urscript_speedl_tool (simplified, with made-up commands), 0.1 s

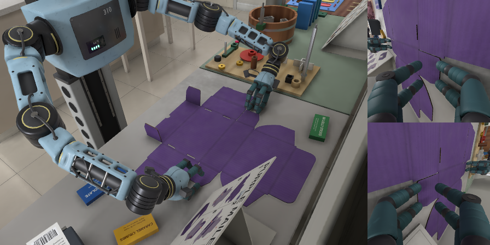R -27 659 485, 48 61 63, 37 -80 48, 21, tips 19 -19 131, 19 18 131, -19 18 131, -19 -19 131. L 199 659 782, -48 61 -63, 36 79 49, 21, tips 19 19 131, 19 -18 131, -19 -18 131, -19 19 131. Base. Camera 1486, -6 67 74, 100 8 0

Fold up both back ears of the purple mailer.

right: speedl(in_tool([-0.006, 0.115, -0.045, 0.00, 0.00, 0.00]), a=5)
right: rq_move(209)
right: set_thumb([0.000, 0.000, 0.000])
right: set_index([0.000, 0.000, 0.000])
right: set_middle([0.000, 0.000, 0.000])
right: set_ring([0.000, 0.000, 0.000])
left: speedl(in_tool([-0.004, -0.121, -0.038, 0.00, 0.00, 0.00]), a=5)
left: rq_move(209)
left: set_thumb([0.000, 0.000, 0.000])
left: set_index([0.000, 0.000, 0.000])
left: set_middle([0.000, 0.000, 0.000])
left: set_ring([0.000, 0.000, 0.000])
set_base([0.000, 0.000, 0.00])
